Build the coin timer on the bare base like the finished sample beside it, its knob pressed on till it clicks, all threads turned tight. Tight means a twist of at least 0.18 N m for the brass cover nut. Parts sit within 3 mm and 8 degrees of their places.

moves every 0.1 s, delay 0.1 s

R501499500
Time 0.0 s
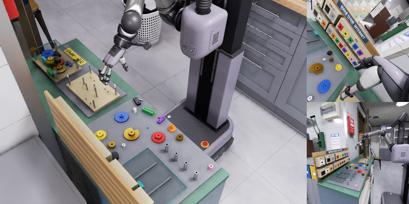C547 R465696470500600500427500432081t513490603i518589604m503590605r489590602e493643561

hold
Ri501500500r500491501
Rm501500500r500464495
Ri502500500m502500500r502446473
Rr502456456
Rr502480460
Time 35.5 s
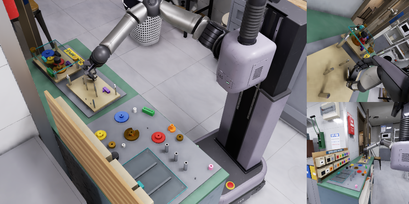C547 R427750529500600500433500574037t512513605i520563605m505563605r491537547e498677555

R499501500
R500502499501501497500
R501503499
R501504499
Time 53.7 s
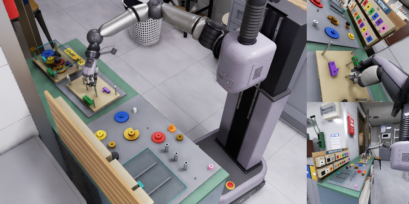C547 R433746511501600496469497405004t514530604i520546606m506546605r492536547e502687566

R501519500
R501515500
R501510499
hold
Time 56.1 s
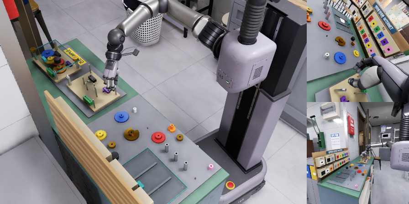C547 R459734494499600500469500405024t512521604i520558606m506558605r492534555e509685575

R553515467
R544526473
R530537482
R519542489
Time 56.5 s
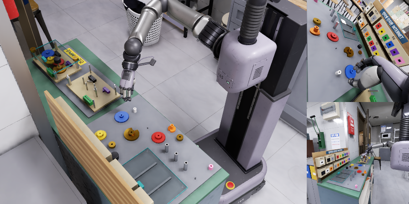C547 R475740484500600500469500405024t512521604i520557606m506558605r492534555e509684574

R509533495
R505521497
hold
R501504499
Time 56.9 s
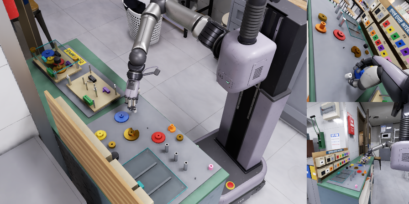C547 R479750482500600500469500405024t512521604i520557606m506558605r492534555e507684572

hold
hold
hold
hold
R501506500
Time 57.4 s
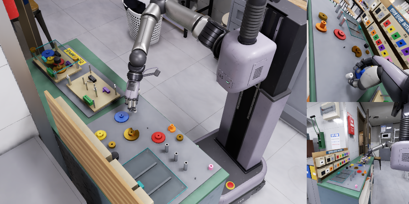C547 R479750482500600500469500405024t512521604i520557606m506558605r492534555e507684572

R501512500t500504500i500495500m500496500
R501514499t500505500i500494500m500495500
R500511499i500494500m500495500
Rt500504500i500494500m500495500
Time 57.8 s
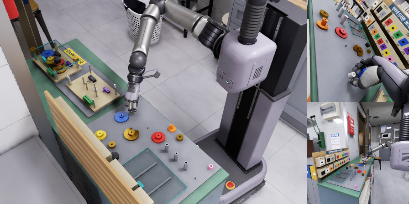C547 R479754482500600500469500405017t513524604i520553606m506554605r492534555e506684571

Rt500504500i500494500m500495500
Rt500504500i500493500m500495500
Rt500504500i500493499m500494500
Rt500501500i500496499m500499500
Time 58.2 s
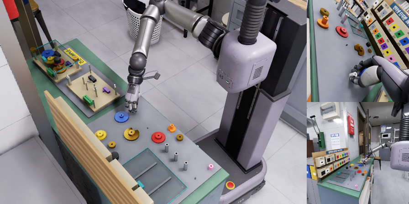C547 R479755482500600500469500405008t513528605i520546606m506549606r492534555e506684571

Rt501505498m499498498
Rt501510496i499497498m499496497r500500498
Rt501511496i499496498
R501497499t501510497i498495498m500495498r500500497
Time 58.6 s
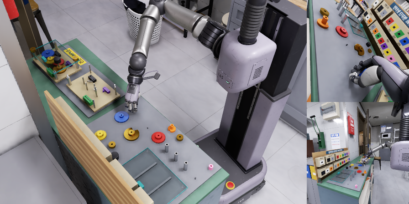C547 R479755482500600500469500405005t513529604i520545606m505548605r492534554e506684571

R501492499
R501477499r500500498
R499462500i499494498r500500498
R493451504501499500500e509499511
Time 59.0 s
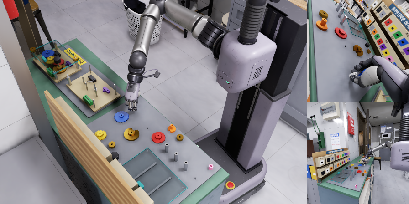C547 R478751482500600500469500405005t513529604i520545606m505548605r492534552e506684571

R486448508r500500498e509500511
R473455515500498500500e507500508
R460465521500498500500r500501498
R450478527500497500500
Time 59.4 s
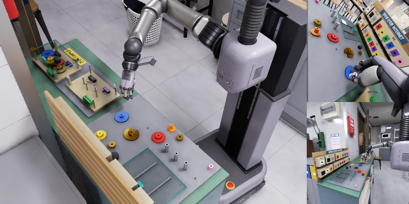C547 R473736485500600500470500405004t513529604i520545606m505548605r492534549e509684574

R444488531
R441495532500497500500t500509497r500501499
R440498533
R439499533500497501500
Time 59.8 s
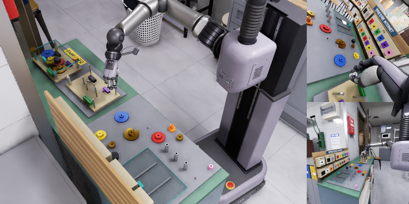C547 R455732495501600500473500404004t513529604i520545606m505548605r492535548e508683574

R439499533500497501500
R439499533500497501500
R441501532
R450511527500498501500
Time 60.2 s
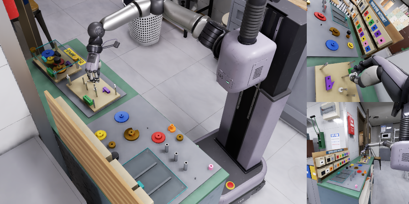C547 R434732507501600500476500403004t512529604i520545606m505548605r492536548e502682564

R462522520
R477522512
R489516506
hold
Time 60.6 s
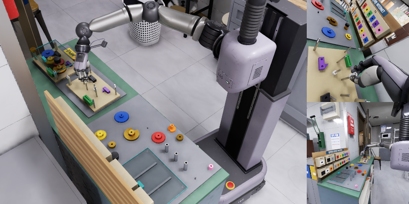C547 R424738512501600500477500403004t512529604i520545606m505548605r492536548e497685557

hold
hold
hold
R501500500497500499500
R501501500494500499500
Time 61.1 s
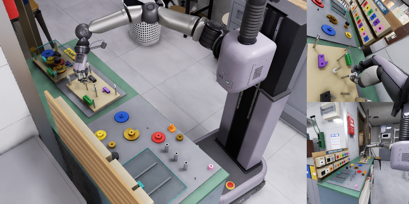C547 R424739512500600500477500403004t512529604i520545606m505548605r492536548e497685556

R501502501494500499500
R501503501496500499500
R501504500
R501505499499500500500
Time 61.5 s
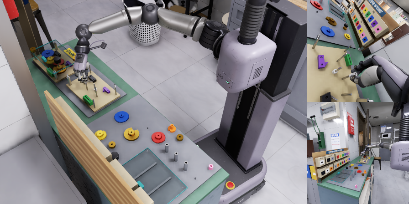C547 R424740513501600494477495403004t512529604i520545606m505548605r492536548e497687556

R501509499
R501514499
R502518500
R501520500
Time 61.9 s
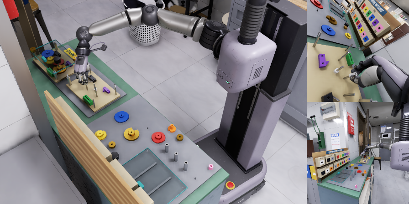C547 R424744512501600494477494403004t512529604i520545606m505548605r492536548e496688556

R501520500
R501519500
R501515500
R501510500
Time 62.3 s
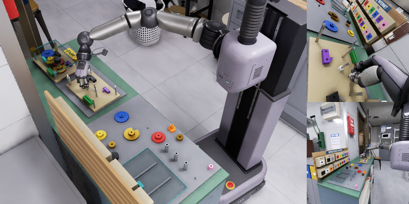C547 R424750512501600494477494403004t512529604i520545606m505548605r492536548e496691555

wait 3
R501499500t501507498i498495498m500496498r500501499
Rt500502499i499498499m500499499r500500499
Rt500499500i500501500m500501500r500499500
R501498500t500498500i500502500m500502500r500499501
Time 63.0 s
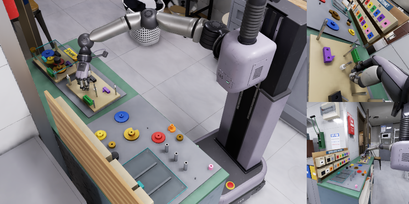C547 R424752512501600494477494403006t512529604i520545606m505548605r492536547e496692555

Rt500497500i500503500m500503500r500500501
R501495499t500496500i500504500m500504500
R501480499t500493500i501512499m500508500r500499503
R503463498t500496500i500511499r500499505e503487507
